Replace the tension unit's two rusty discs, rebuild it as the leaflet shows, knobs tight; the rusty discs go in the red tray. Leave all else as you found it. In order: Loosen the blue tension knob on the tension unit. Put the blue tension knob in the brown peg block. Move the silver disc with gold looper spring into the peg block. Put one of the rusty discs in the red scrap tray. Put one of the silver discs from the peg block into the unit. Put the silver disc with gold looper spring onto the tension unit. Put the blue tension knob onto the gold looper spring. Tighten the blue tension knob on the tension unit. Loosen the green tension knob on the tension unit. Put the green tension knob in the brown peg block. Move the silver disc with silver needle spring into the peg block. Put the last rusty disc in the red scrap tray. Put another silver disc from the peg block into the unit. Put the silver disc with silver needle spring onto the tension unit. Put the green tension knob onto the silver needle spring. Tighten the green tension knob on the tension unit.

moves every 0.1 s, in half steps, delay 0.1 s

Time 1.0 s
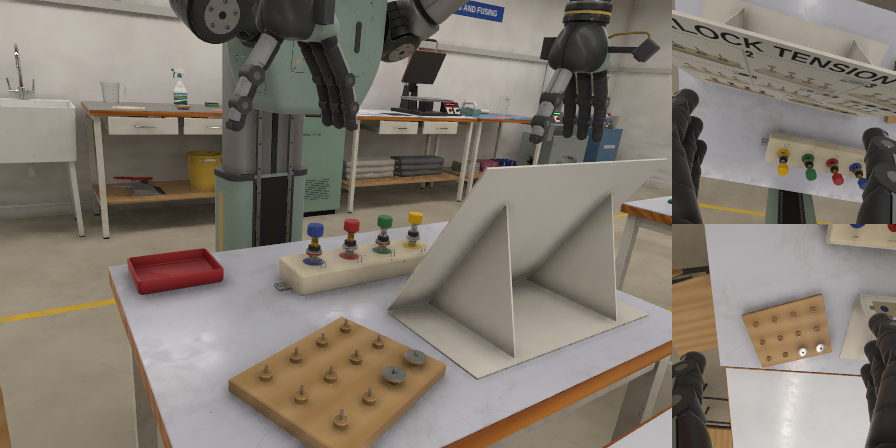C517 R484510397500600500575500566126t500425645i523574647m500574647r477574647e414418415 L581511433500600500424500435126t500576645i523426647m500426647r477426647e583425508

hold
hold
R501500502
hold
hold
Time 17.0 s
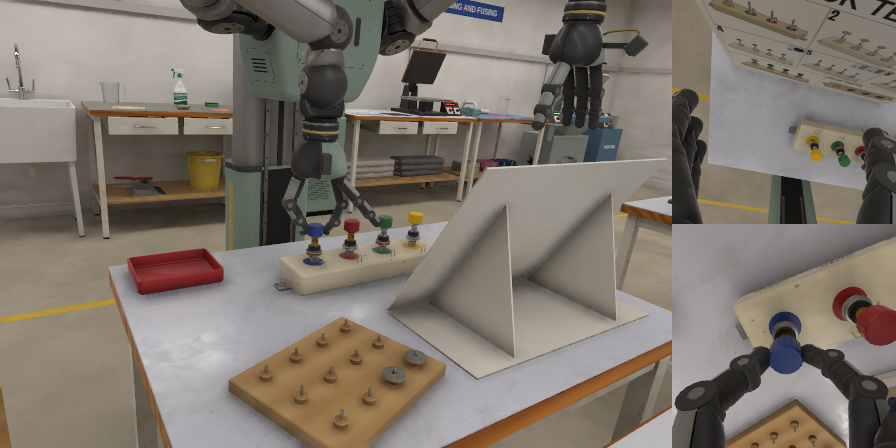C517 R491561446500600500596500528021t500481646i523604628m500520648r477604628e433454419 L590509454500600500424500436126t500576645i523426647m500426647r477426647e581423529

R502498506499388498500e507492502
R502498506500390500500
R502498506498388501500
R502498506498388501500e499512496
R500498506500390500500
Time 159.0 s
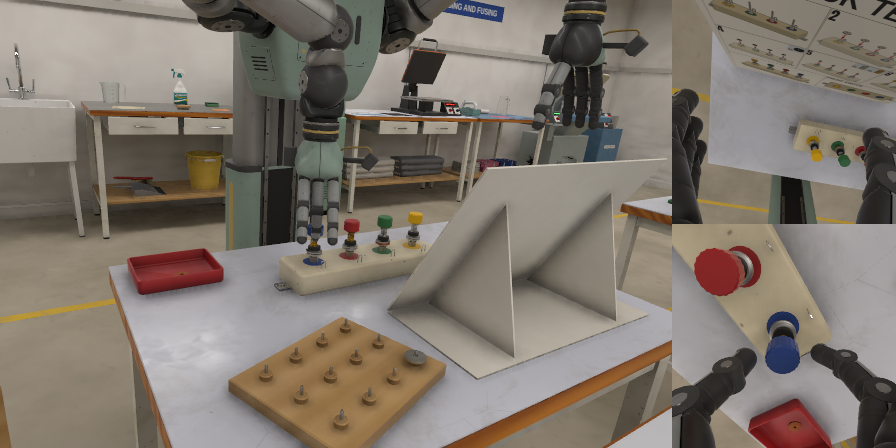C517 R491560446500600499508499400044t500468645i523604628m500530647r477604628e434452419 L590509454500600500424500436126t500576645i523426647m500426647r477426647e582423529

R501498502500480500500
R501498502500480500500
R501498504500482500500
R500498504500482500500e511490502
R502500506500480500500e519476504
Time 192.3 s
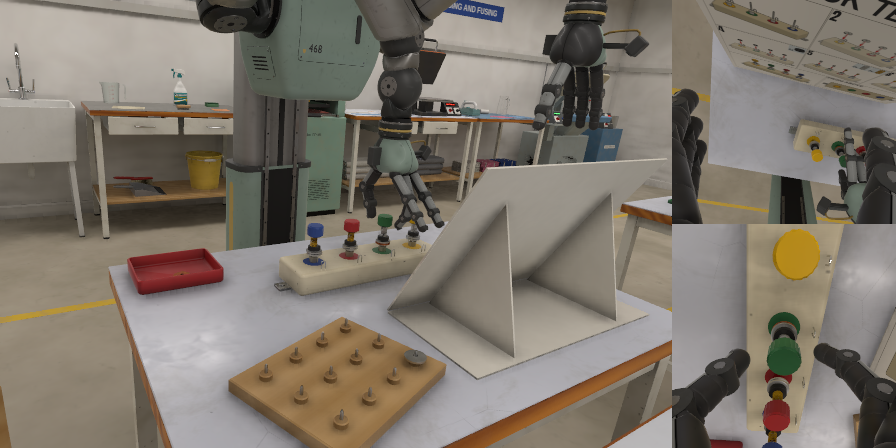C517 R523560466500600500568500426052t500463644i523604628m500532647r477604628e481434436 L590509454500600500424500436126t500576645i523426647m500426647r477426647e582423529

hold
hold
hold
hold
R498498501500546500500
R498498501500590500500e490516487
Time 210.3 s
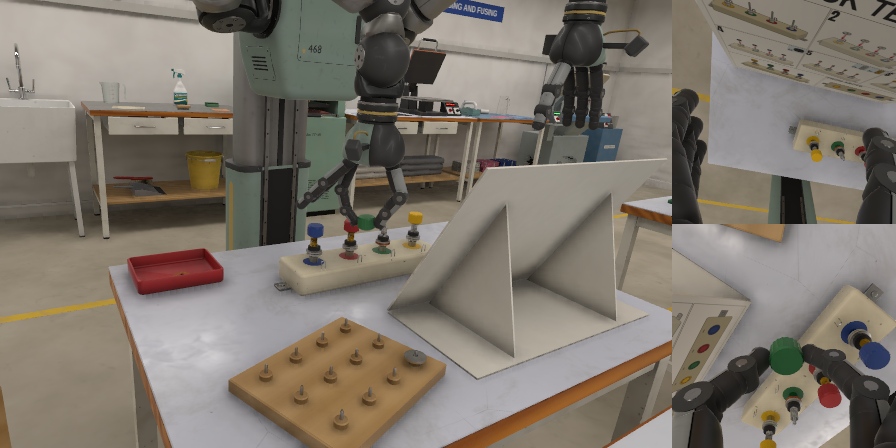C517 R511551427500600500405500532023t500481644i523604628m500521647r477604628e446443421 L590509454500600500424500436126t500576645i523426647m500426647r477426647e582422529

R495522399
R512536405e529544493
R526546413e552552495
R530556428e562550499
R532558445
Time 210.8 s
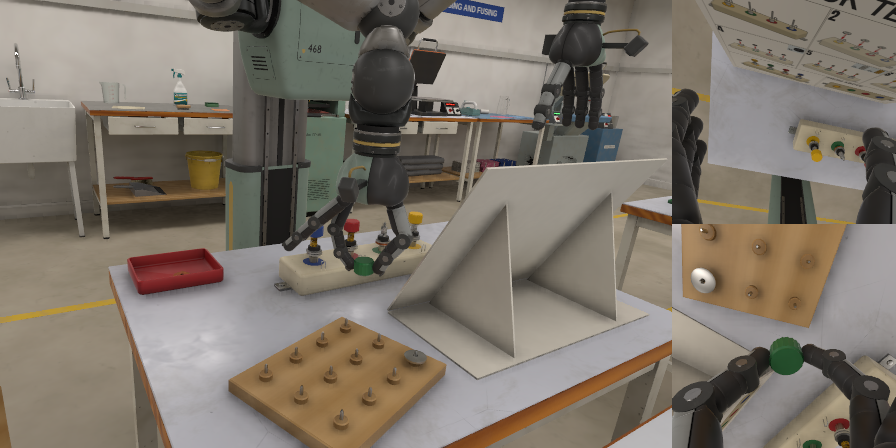C517 R511559400500600501405500532023t500481644i523604628m500521647r477604628e448453419 L590509454500600500424500436126t500576645i523426647m500426647r477426647e582423529

R523552465
R510536487
R504518499
hold
hold
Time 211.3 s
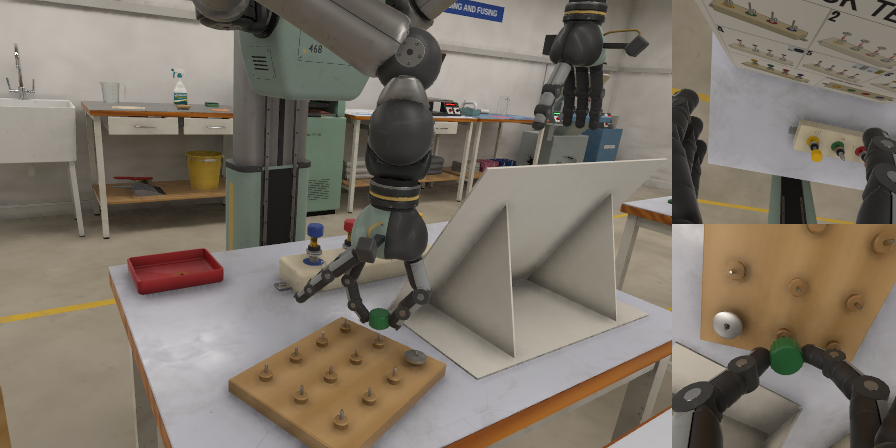C517 R516571390500600500405500532023t500481644i523604628m500521647r477604628e457461420 L590509454500600500424500436126t500576645i523426647m500426647r477426647e582422529

hold
hold
hold
R500498504500498500500
hold
R501498504
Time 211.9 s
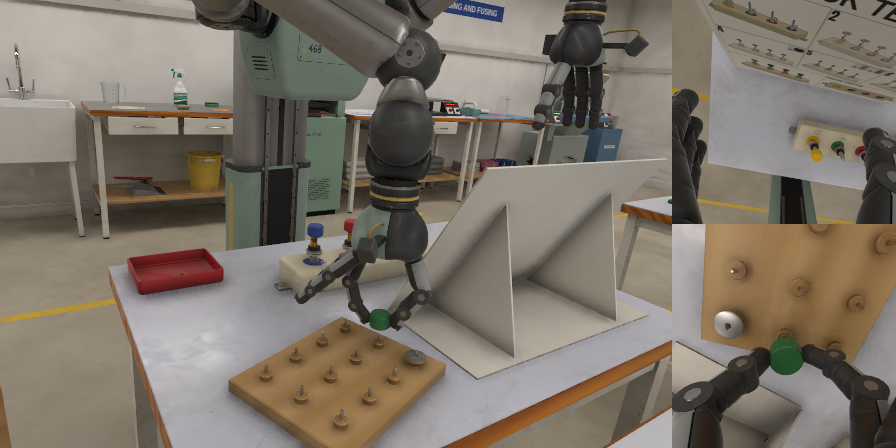C517 R516571391500600500405500531023t500481644i523604628m500521647r477604628e457461420 L590509454500600500424500436126t500576645i523426647m500426647r477426647e582422529

hold
hold
hold
R498508501
R497518499
R497520499
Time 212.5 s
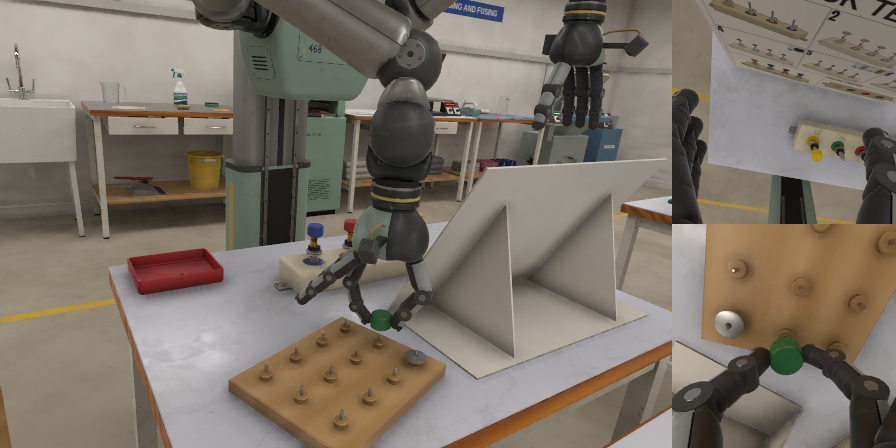C517 R516572390500600500405500531023t500481644i523604628m500521647r477604628e457462420 L590509454500600500424500436126t500576645i523426647m500426647r477426647e582422529

R498514501
R499508503
hold
hold
hold
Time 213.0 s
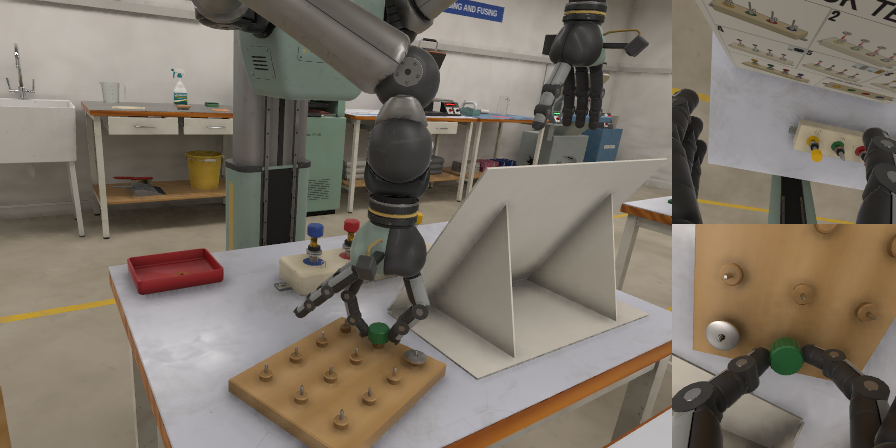C517 R516576390500600500405500531023t500481644i523604628m500521647r477604628e458464420 L590509454500600500424500436126t500576645i523426647m500426647r477426647e582422529

Rt500482499m500511500
Rm500512500
Rt500482499m500512500
Rt500491500m500506500
Rt500500501m500499500
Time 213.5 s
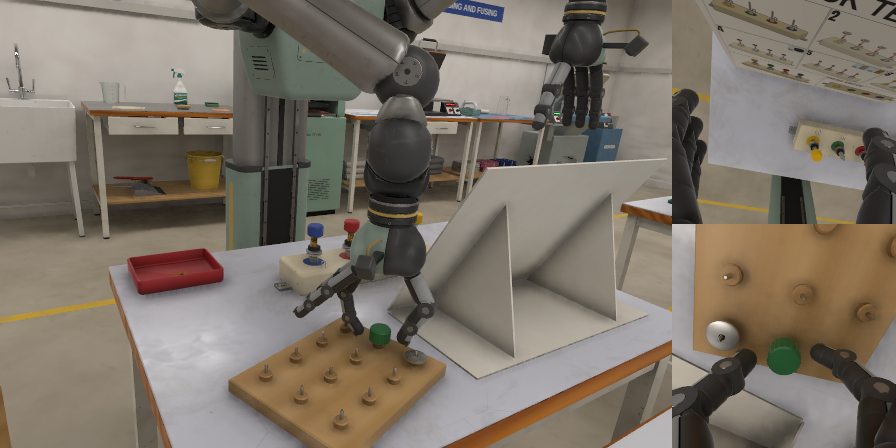C517 R516576390500600500405500531047t500466644i523604628m500531648r477604628e458464420 L590509454500600500424500436126t500576645i523426647m500426647r477426647e582422529

Rt500505501m500497499
hold
hold
hold
hold
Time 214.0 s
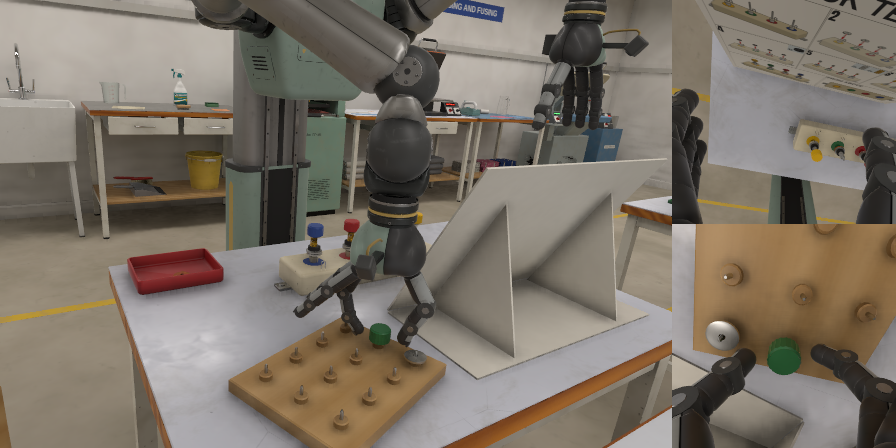C517 R516576390500600500405500531045t500468645i523604628m500530647r477604628e458464420 L590509454500600500424500436126t500576645i523426647m500426647r477426647e582422529

R500480504
R500460504500502500500
R499440503500514500500
R500430504500526500500
R501424513500532500500
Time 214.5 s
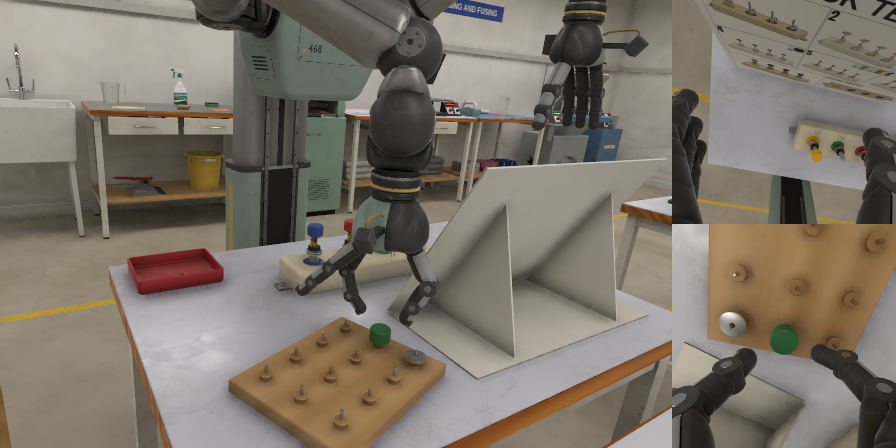C517 R516566390500600500407500538044t500468645i523604628m500530647r477604628e456460420 L590509454500600500424500436126t500576645i523426647m500426647r477426647e582422529

R501428525501536502500
R504446550501538502500
R506466571500538500500
R508482581500536500500
R507492583502536499500
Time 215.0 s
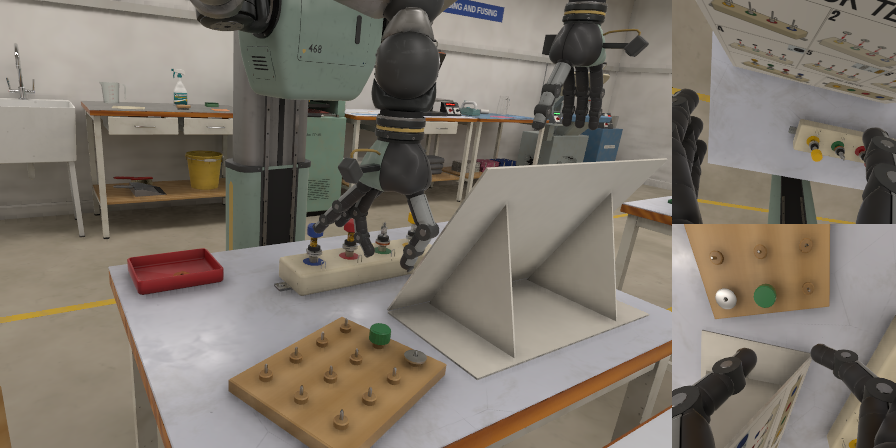C517 R517552402500600499426501567044t500468645i523604628m500530647r477604628e450453419 L590509454500600500424500436126t500576645i523426647m500426647r477426647e582422529

R507498585503538501500e510494503
R507500585503538501500e517488504
R508498587501536502500
R507498585500536500500
R507498583500538500500e520500503
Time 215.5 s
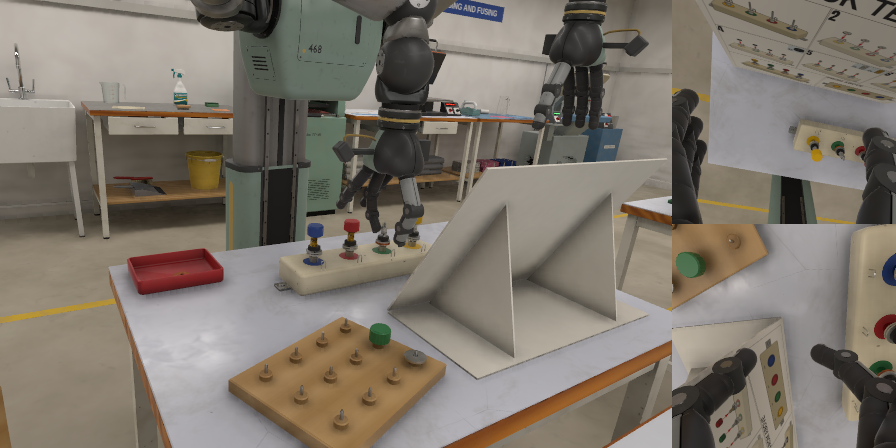C517 R519552422500600499450500587044t500468645i523604628m500530647r477604628e451452420 L590509454500600500424500436126t500576645i523426647m500426647r477426647e582422529

R509498583502538499500e531488507
R507498585503538501500e535492508
R507498583501536502500e537502507
R507500585500536500500e537506507
R509500583500538500500e543498511
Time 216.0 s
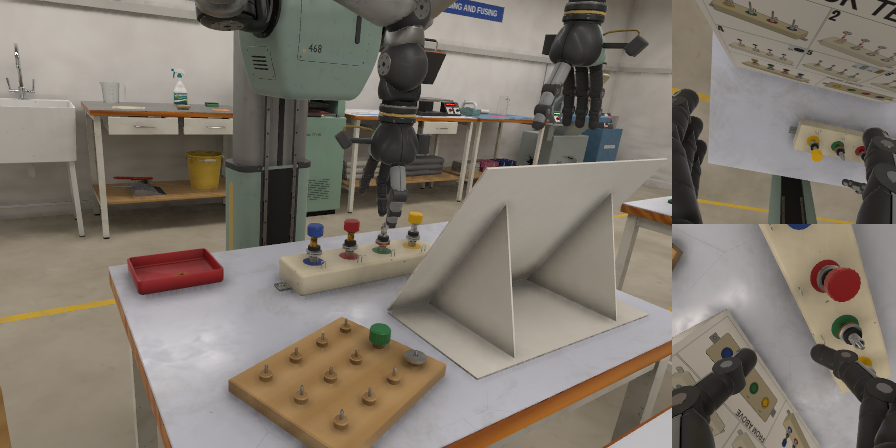C517 R521552447500600499487501599044t500468645i523604628m500530647r477604628e458451421 L590509454500600500424500436126t500576645i523426647m500426647r477426647e582422529

R507506583502538499500e550490517
R505516578502536499500e550500517
R505532556500530500500
R503546529501520502500
R501554513502510499500
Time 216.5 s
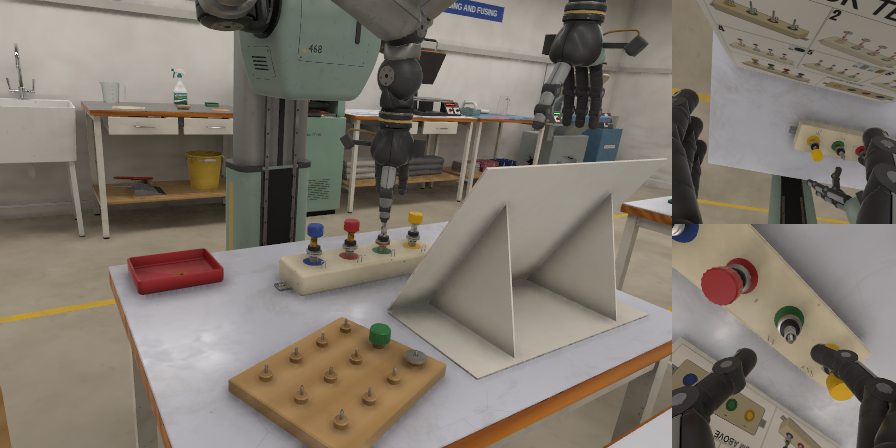C517 R523557465500600499518501598044t500468645i523604628m500530647r477604628e470452425 L590509454500600500424500436126t500576645i523426647m500426647r477426647e582423529

R499552503
R496544501500500500500e506542500
R497534503e504534499
R499518503e503522501
hold
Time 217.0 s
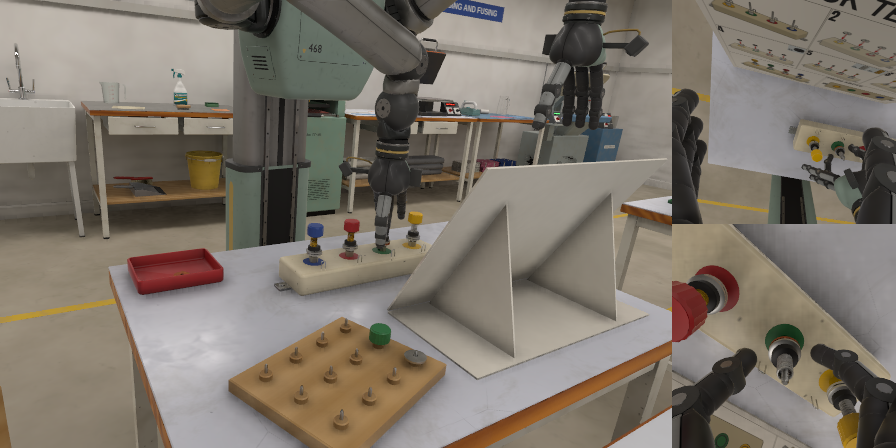C517 R523569466500600500521500598044t500468645i523604628m500530647r477604628e473463425 L590509454500600500424500436126t500576645i523426647m500426647r477426647e582422529

hold
hold
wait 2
R498500501
hold
hold
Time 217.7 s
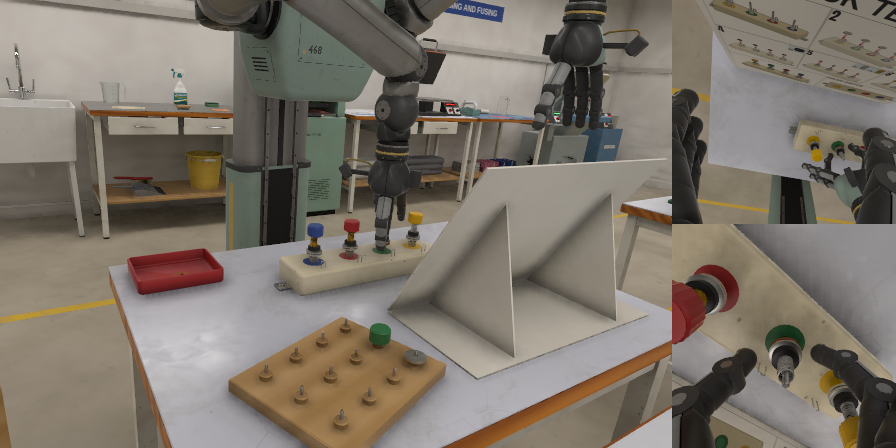C517 R523570466500600500521500598044t500468645i523604628m500530647r477604628e473464425 L590509454500600500424500436126t500576645i523426647m500426647r477426647e581423529

hold
Rt500510500m500490500
hold
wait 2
Rm500497500
Rm500496500
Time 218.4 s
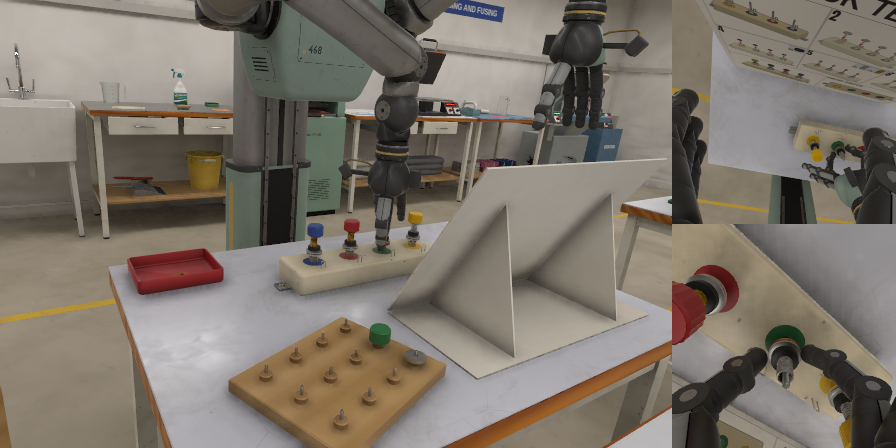C517 R523570466500600500521500598025t500478645i523604628m500520647r477604628e473464425 L590509454500600500424500436126t500576645i523426647m500426647r477426647e581423529

Rm500495500
Rt500502501m500494499
Rt500503501m500494498
Rt500504501m500494497
Rt500504500m500494496
Rt500504499
Rt500504497
R498496501t500504496
R498490501t500503495m500493499
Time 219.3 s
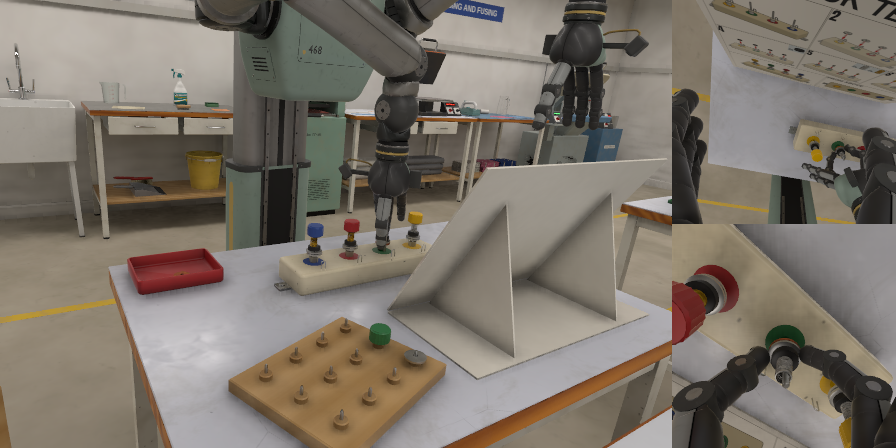C517 R523570466500600500521500598023t500479646i523604628m500520646r477604628e473464425 L590509454500600500424500436126t500576645i523426647m500426647r477426647e581423529

R498478501
R499468503
R499464503
R499462503
R498464501
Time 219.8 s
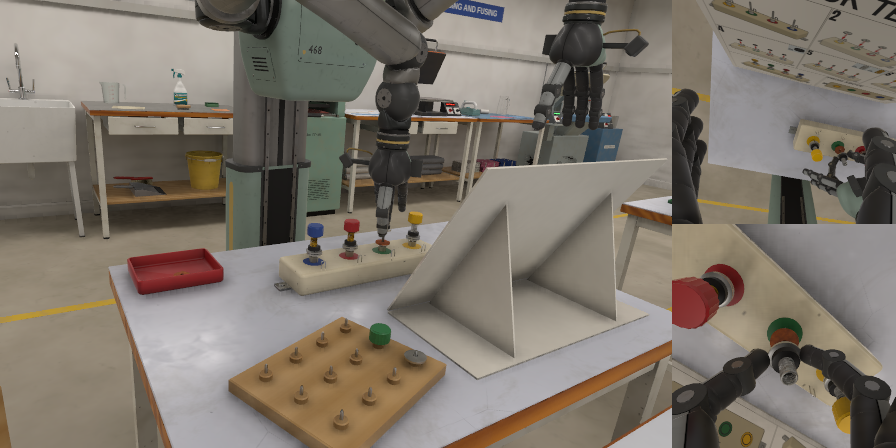C517 R523564466500600500521500598023t500479642i523604628m500520646r477604628e472460425 L590509454500600500424500436126t500576645i523426647m500426647r477426647e581423529

R496472501
R499482503
hold
hold
hold
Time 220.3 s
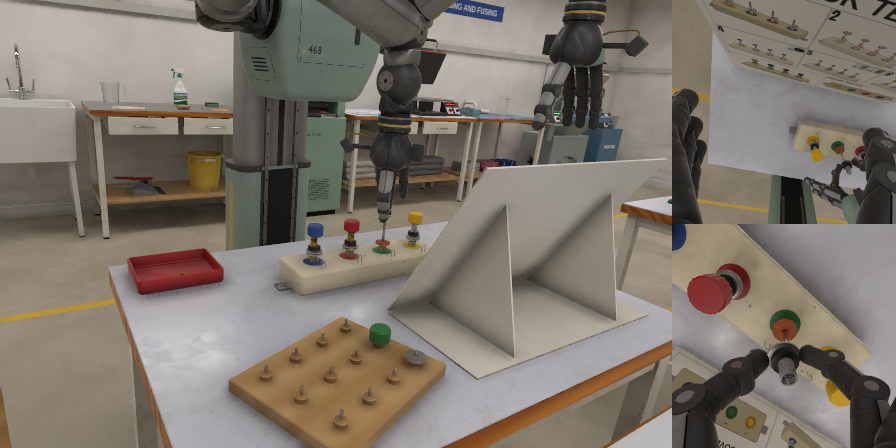C517 R523558466500600500521500598023t500479642i523604628m500520646r477604628e471456424 L590509454500600500424500436126t500576645i523426647m500426647r477426647e581423529

R496482495
R493466481
R485470450e456476487
R476486421e440486483
R473500403e433498481
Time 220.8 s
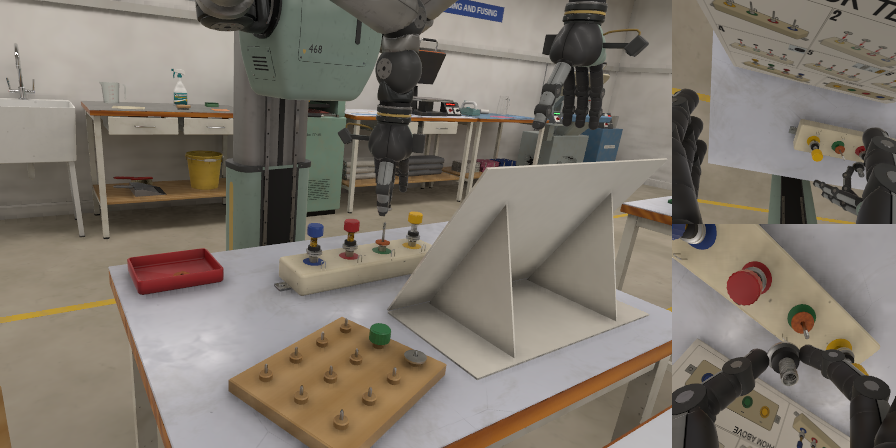C517 R521553460500600500521500598023t500479642i523604628m500520646r477604628e466453423 L590509454500600500424500436126t500576645i523426647m500426647r477426647e582423529

R472512399e438504485
R472516399
R472520401
R472522401
R471522404
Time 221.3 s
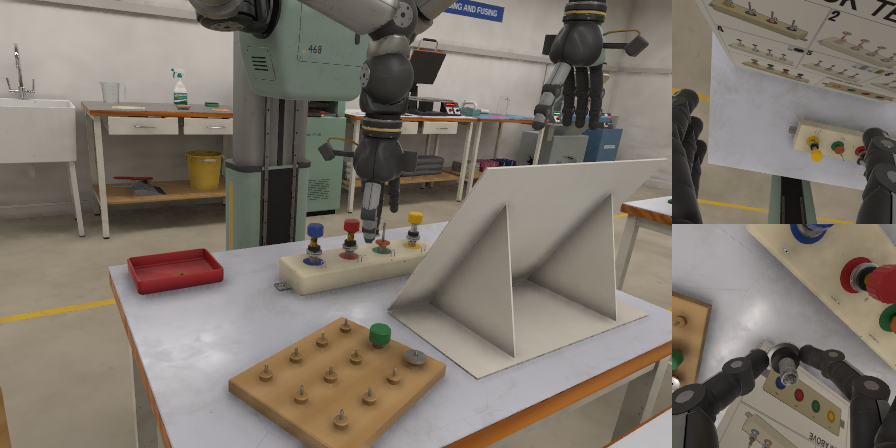C517 R513557430500600500521500598023t500479642i523604628m500520646r477604628e449454419 L590509454500600500424500436126t500576645i523426647m500426647r477426647e582423529

R472522401
R473524403
R477528413497500499500e495514498
R478534423e504514499
R487534451
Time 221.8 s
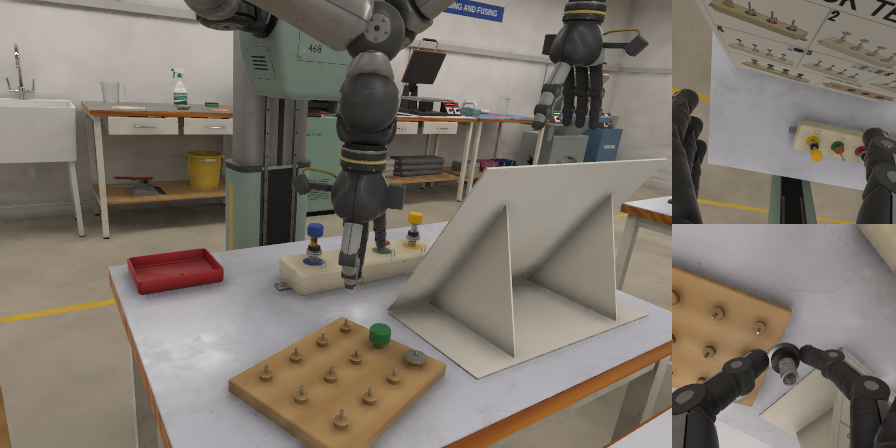C517 R506565404500600500521500598023t500479642i523604628m500520646r477604628e442458418 L590509454500600500424501436126t500576645i523426647m500426647r477426647e582422529

R494530479
R498516494
hold
hold
hold
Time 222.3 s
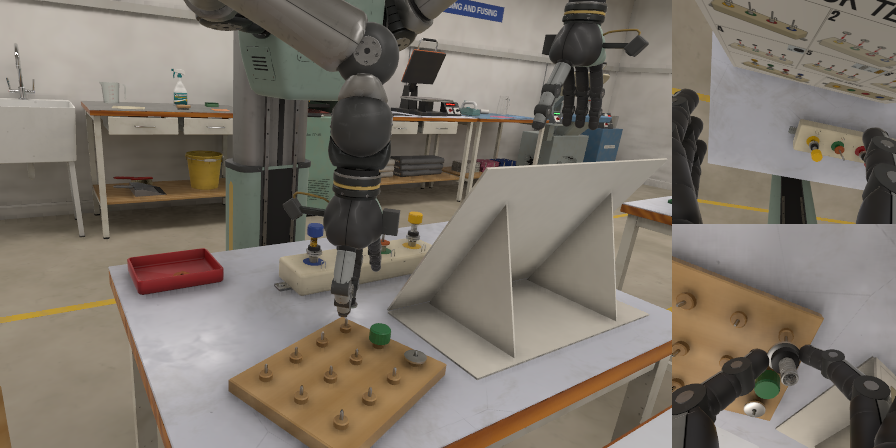C517 R505570399500600500521500598023t500479642i523604628m500520646r477604628e443461418 L590509454500600500424500436126t500576645i523426647m500426647r477426647e582423529

hold
hold
hold
R501496504
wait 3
R498512505
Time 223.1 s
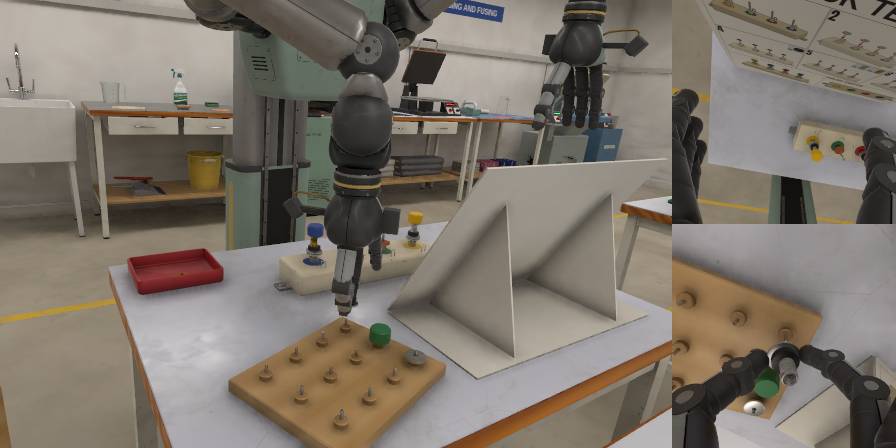C517 R505570399500600500521500598023t500479642i523604628m500520646r477604628e443461418 L590509454500600500424500436126t500576645i523426647m500426647r477426647e582423529

R496526506
R498528505
R500522504
R501516502
R499514503
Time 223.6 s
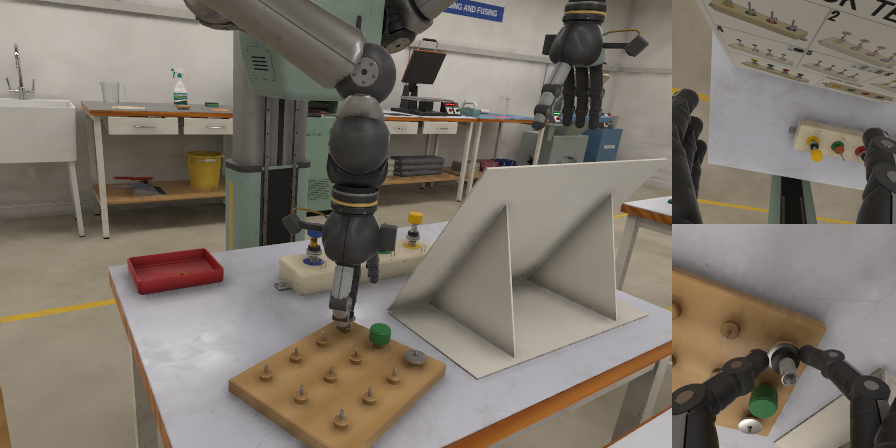C517 R504576399500600500521500598023t500479642i523604628m500520646r477604628e444464418 L590509454500600500424500436126t500576645i523426647m500426647r477426647e582423529

hold
hold
hold
Rt500491501m500512500
Rt500487500m500511499
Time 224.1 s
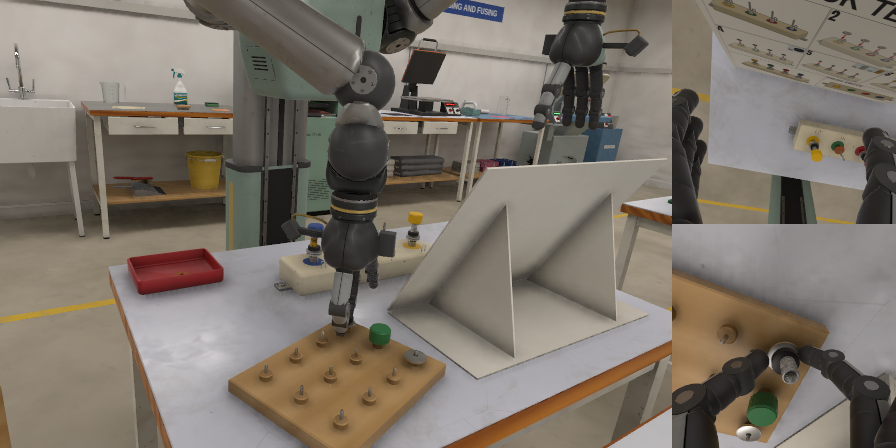C517 R504578399500600500521500598024t500479642i523604628m500520646r477604628e444465418 L590509454500600500424500436126t500576645i523426647m500426647r477426647e582423529

Rt500486500m500510499
R501498504t500495501m500506500
Rt500500502m500501501
hold
hold
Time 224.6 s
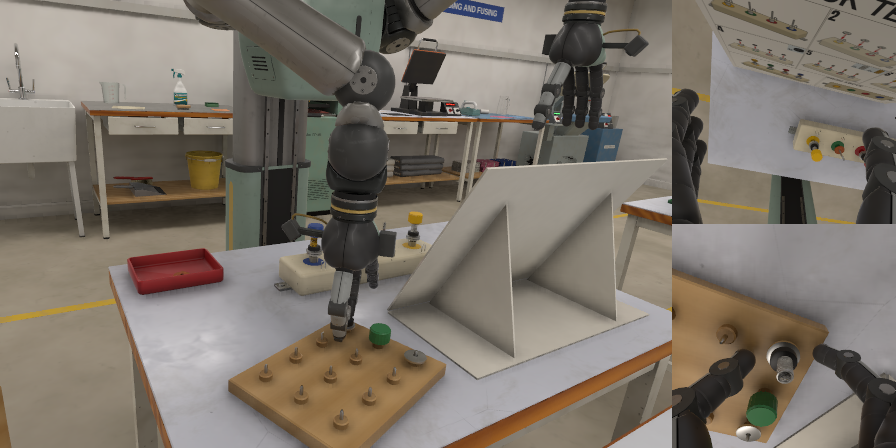C517 R504578399500600500521500598045t500468644i523604628m500531646r477604628e444465418 L590509454500600500424500436126t500576645i523426647m500426647r477426647e582423529

Rt500501501m500499500
R499498503m500499500
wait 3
R501478502
R501460502
R500448504
R500446511
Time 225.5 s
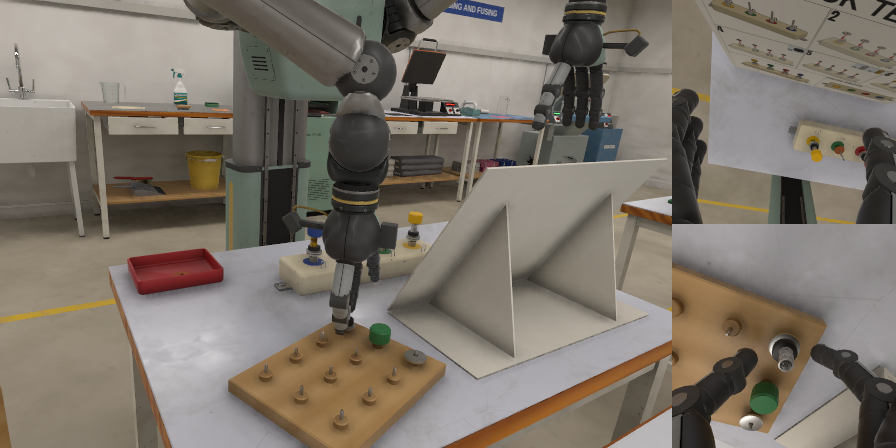C517 R505574399500600500521500598043t500469645i523604628m500530647r477604628e443463418 L590509454500600501424500436126t500576645i523426647m500426647r477426647e582423529

R509444533e503468503
R518448564
R524460589
R527474601
R530480609
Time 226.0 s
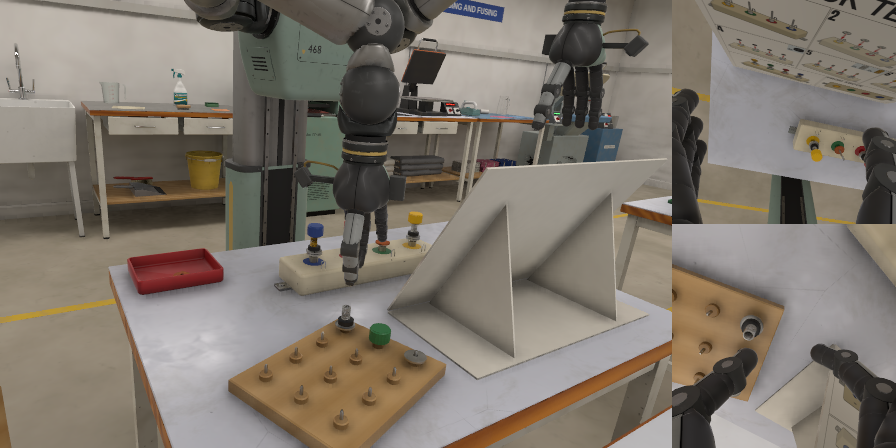C517 R508561411500600499521501598043t500469645i523604628m500530647r477604628e442456418 L590509454500600501424500436126t500576645i523426647m500426647r477426647e582423529

R530482609
R530482609e550490506
R530482609e557486510
R530482609
R527484608503500501500
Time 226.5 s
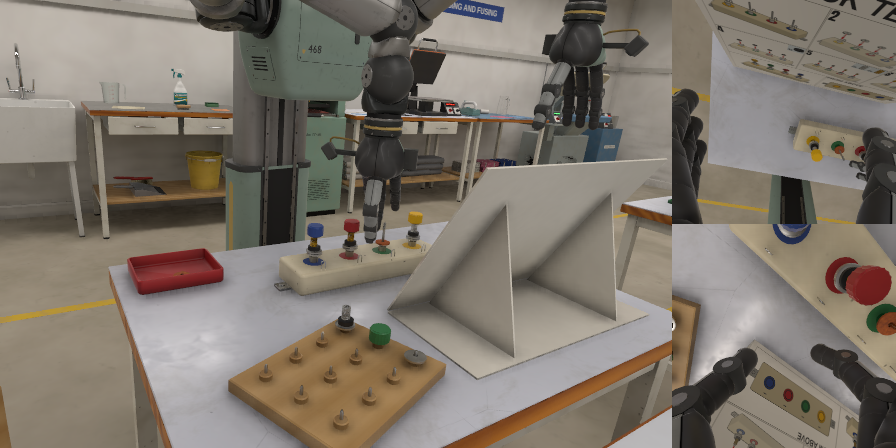C517 R516556440500600499521501598043t500469645i523604628m500530647r477604628e453453420 L590509454500600501424500436126t500576645i523426647m500426647r477426647e582423529

R528492605
R525504598
R517526564
R508546531
R499554509
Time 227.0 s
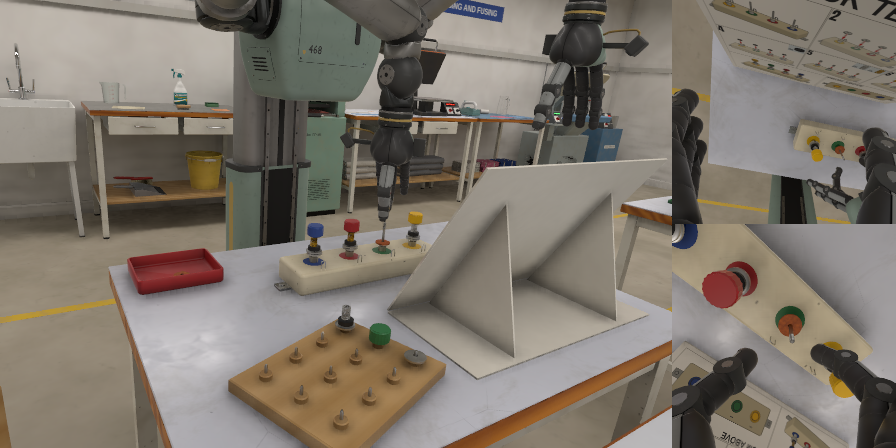C517 R523557465500600499521501598043t500469645i523604628m500530647r477604628e470456424 L590509454500600500424500436126t500576645i523426647m500426647r477426647e581423529

R498552501e511528502
R498546501e510526503
R499536503
R499520503
hold
